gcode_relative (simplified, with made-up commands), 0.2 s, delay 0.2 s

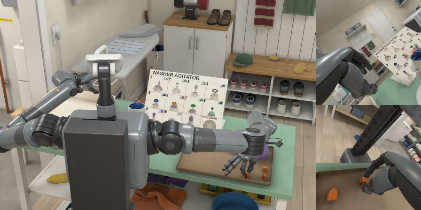R 337 -548 28, -1 1 -100, -58 82 2, 55, tips 19 36 124, 25 62 123, 6 153 101, -22 144 97. L 604 143 285, 46 -36 -81, -64 50 -58, 36, tips 17 -20 123, 26 -73 124, 6 -73 124, -15 -73 121. Base. Camera -1220 -272 1161, 88 7 -46, 8 -100 1

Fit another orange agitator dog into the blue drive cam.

T1 G91 G1 X2.5 Y0.8 Z21.6 A0.0 B0.0 C0.2 S39.7
